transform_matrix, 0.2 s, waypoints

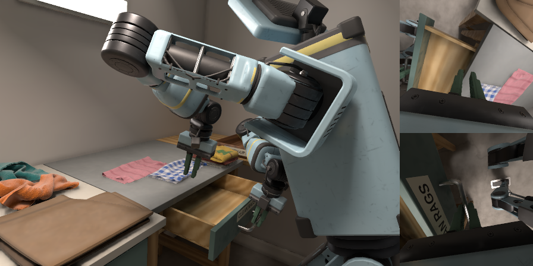R 184 -9 733, 26 0 -96, -96 -3 -26, 11. L 360 162 910, 20 0 -98, 95 26 20, 16. Base. Camera -97 792 1192, 55 -81 -19, -82 -57 7
right matrix: 0.028 -0.964 0.265 0.184 -1.000 -0.028 0.002 -0.009 0.005 -0.265 -0.964 0.733; gripper: 0.011
left matrix: -0.251 0.946 0.204 0.360 0.966 0.257 -0.003 0.162 -0.055 0.197 -0.979 0.910; gripper: 0.016
base: 0.000 0.000 0.000

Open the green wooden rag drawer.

right matrix: 0.019 -0.975 0.221 0.171 -1.000 -0.013 0.027 -0.006 -0.023 -0.221 -0.975 0.733; gripper: 0.007
left matrix: -0.251 0.946 0.205 0.360 0.966 0.257 -0.003 0.163 -0.056 0.198 -0.979 0.910
